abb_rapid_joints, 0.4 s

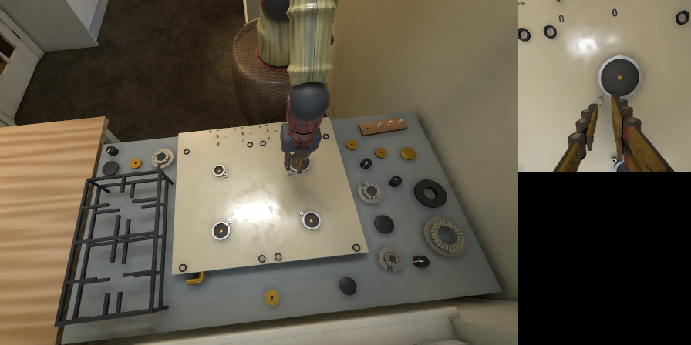R joints 7 0 41 104 0 35 1, 481 -53 113, 0 0 -100, 13 99 0, 20. Torso joints 270. Base. Camera 781 -193 747, -42 5 -91, 18 98 -4
MoveAbsJ [6.8,-0.1,40.8,104.3,0.0,34.5,0.9], vmax, fine, tool0;
g_MoveTo 20.3;
Set_torso [269.7];
Set_base [0.0,0.0,0.0];

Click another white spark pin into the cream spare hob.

MoveAbsJ [-4.2,-4.3,41.2,108.9,-0.4,33.9,22.8], vmax, fine, tool0;
Set_base [0.1,0.0,0.0];
